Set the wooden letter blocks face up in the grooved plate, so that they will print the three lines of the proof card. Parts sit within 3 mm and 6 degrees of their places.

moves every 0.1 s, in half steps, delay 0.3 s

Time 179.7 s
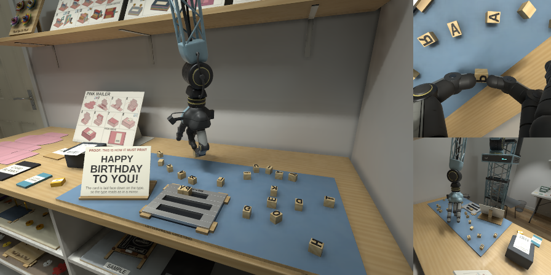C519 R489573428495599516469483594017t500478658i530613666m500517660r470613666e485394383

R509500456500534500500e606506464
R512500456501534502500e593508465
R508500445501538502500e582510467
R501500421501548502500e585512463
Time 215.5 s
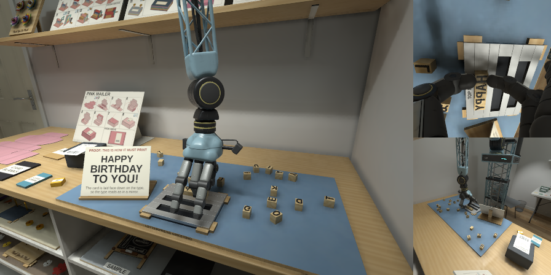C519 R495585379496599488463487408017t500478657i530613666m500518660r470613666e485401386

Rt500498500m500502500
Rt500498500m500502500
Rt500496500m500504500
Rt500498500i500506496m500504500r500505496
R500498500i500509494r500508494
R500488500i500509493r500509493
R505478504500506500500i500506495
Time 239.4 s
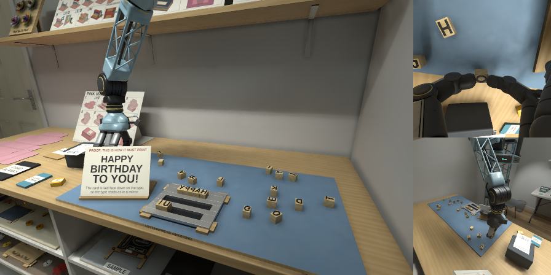C519 R414579441498599486482486403017t500478658i530613666m500518660r470614666e476429392

R635500498497496499500
R635498473497494499500
R629498447500492500500e594470467
R618498428500492500500e593462461
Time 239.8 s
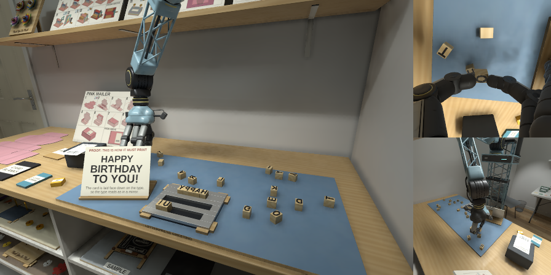C519 R441577446497599485483485402017t500478658i530613666m500518660r470614666e494428388

R605498410497492499500e583458459
R594498398497492499500e573454458
R586498388497492499500
R578498383
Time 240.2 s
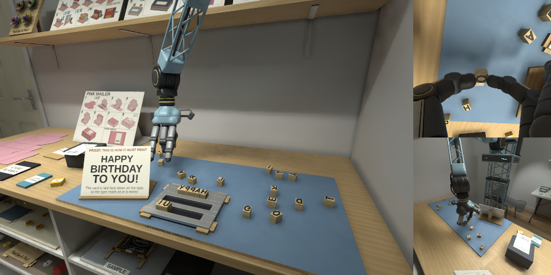C519 R466577435498599485489485402017t500478658i530613666m500518660r470614666e513420381

R566498377
R551498372496504500500
R525500366496512500500
R501500366497520499500e496456489
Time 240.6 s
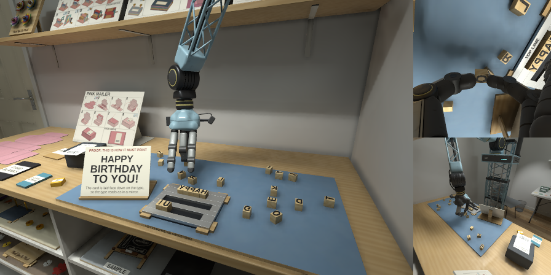C519 R483576412499599484493484401017t500478658i530613666m500518660r470614666e524410372

R470502375498526501500e466464508
R451504387497530502500
R451510411496528500500
R458516432497522499500
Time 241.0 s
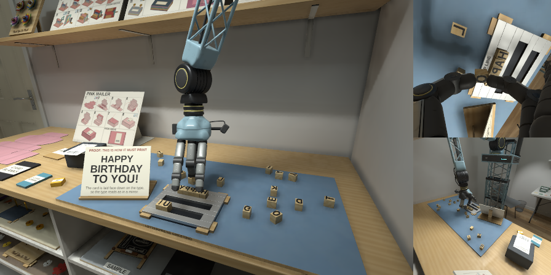C519 R487576385498599484484484403017t500478658i530613666m500518660r470614666e523400370

R469518451497516499500e434504533
R480518465498510501500e475516517
R492518479498506501500e506522506
Re505514501
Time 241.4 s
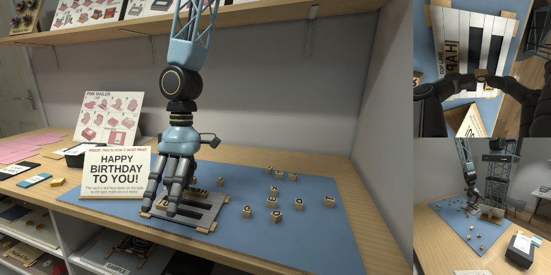C519 R478579368494598484466483407016t500478658i530613666m500518660r470614666e505398378

hold
hold
hold
R500502500
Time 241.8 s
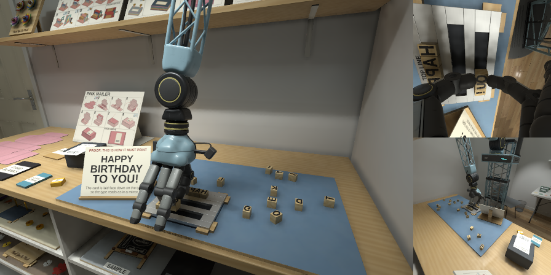C519 R476582364493598483463482409016t500478658i530613666m500518660r470614666e505400379

R494504501497498499500
R489506502496498498500
R492506502
R495506503
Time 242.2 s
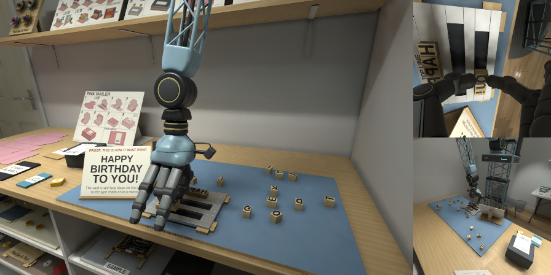C519 R476582364493598483463481409016t500478658i530613666m500518660r470614666e505401379

hold
R499504503
R501504502503500498500e491502505
R497506499505500497500e474500510
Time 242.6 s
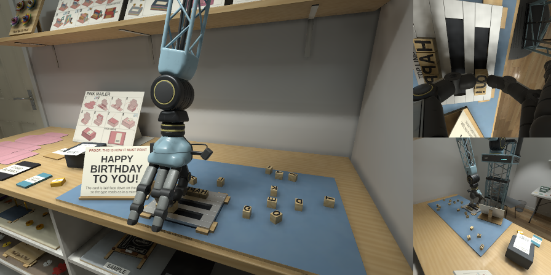C519 R475583365494598481464480409016t500478658i530613666m500518660r470614666e505403380

R497506495507500496500e490504506
R497508495507500496500e527514494
R498504497508500498500e540514489
Re526508492
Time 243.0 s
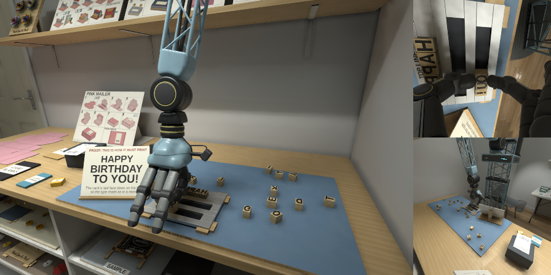C519 R474584365496599484463483409017t500478658i530613666m500518660r470614666e502403381

R498500501
hold
Rt500501500
Rm500499500
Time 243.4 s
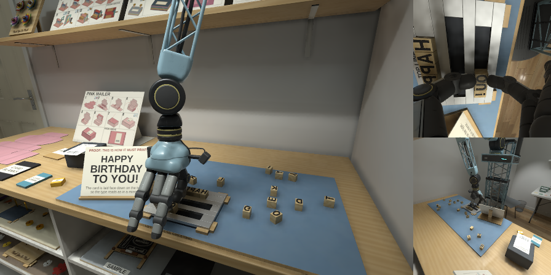C519 R474585365497599488463488408017t500478658i530613666m500518660r470614666e507405380

R500502500t500499500m500501500
hold
Rm500501500
Rt500498500m500502500
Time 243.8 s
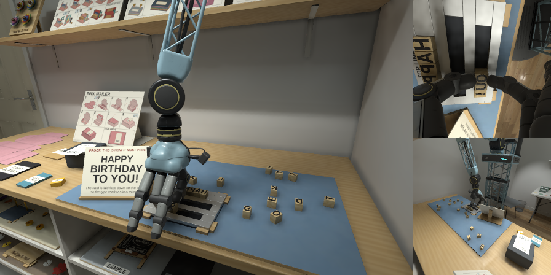C519 R474585365497599488463487408017t500478658i530613666m500518661r470614666e507405380

Rt500497500m500503500
Rt500496500i500501499m500504500r500501499
Rt500498500i500506495m500504500r500506496
R500496500t500502500i500509493m500499500r500508494
R500482500i500509493r500508494
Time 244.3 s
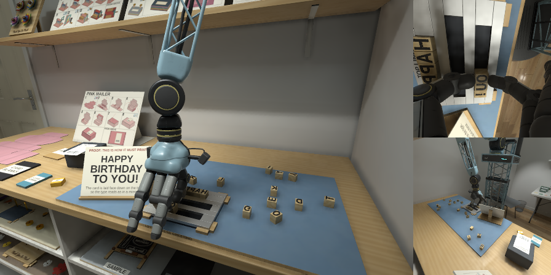C519 R474585365497599488463487408022t500476658i530613666m500521660r470614666e507405380

R505468504i500506495r500505496
R514460513r500503497
R523460524i500502498e435440503
R526468533e463456496
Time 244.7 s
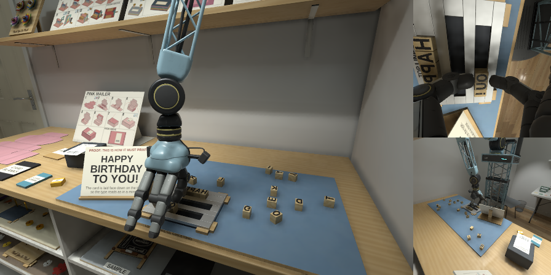C519 R474583365497599488463488408022t500476658i530622659m500521660r470622659e506401379

R531484538500502500500r500501499e525482483
R538496534e565502476
R540500533e565508477
R537500536e564510475
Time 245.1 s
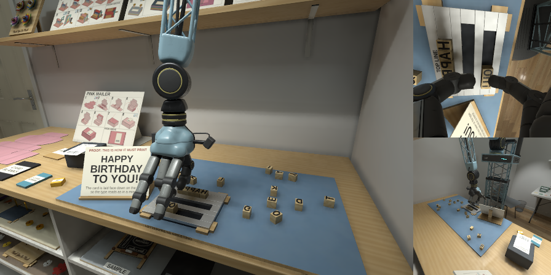C519 R479576370497599488463488408020t500477658i530624657m500520660r470624658e501393378

R545500546e580514466
R562500552500502500500e597522456
R577500557e600524449
R588500560501502502500e596530447
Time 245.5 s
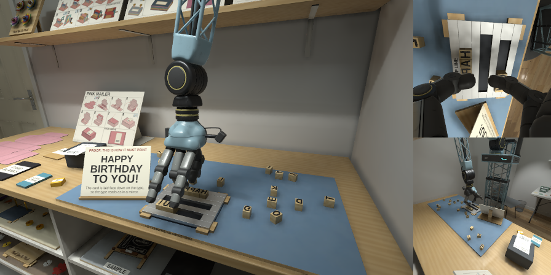C519 R486575377497599487462487408020t500477658i530624657m500520660r470624657e516395372

R597500564501502502500
R607502561
R611502556
R611500549503502501500
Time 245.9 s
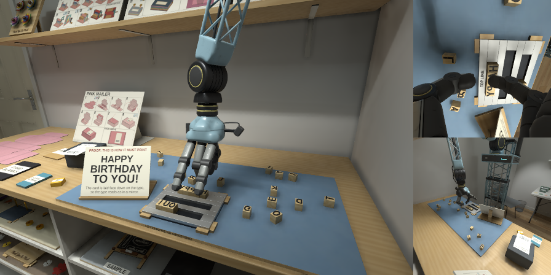C519 R505575391496599487461486409020t500477658i530624657m500520660r470624657e536401361

R614500543502504499500
R619502535
R622504532502502499500
R617512523503502501500
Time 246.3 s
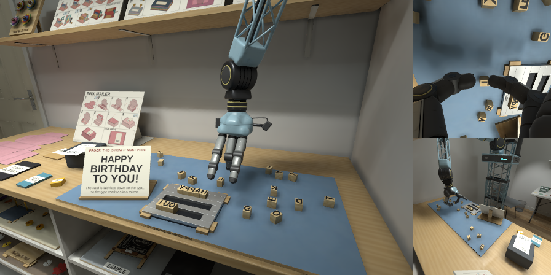C519 R525575400495599487460486409020t500477658i530624657m500520660r470624657e550409351

R606518515
R578518511500502500500
R550514506
R523506503e508514493
